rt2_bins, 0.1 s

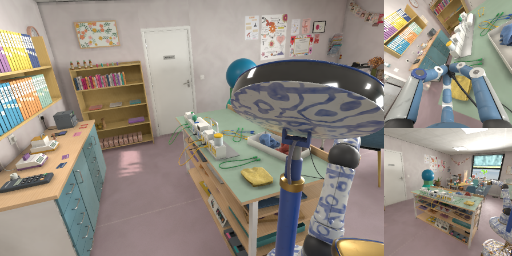R 621 -10 1204, 49 84 -22, 20 -36 -91, 8, tips 0 -9 144, 12 4 145, -13 4 145. Base. Camera -547 278 1660, 90 23 -36, 22 -97 -8

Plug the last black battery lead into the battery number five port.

0 130 130 150 132 120 124 255 128 128 128 128 128 128 128 128 128 128 128 128
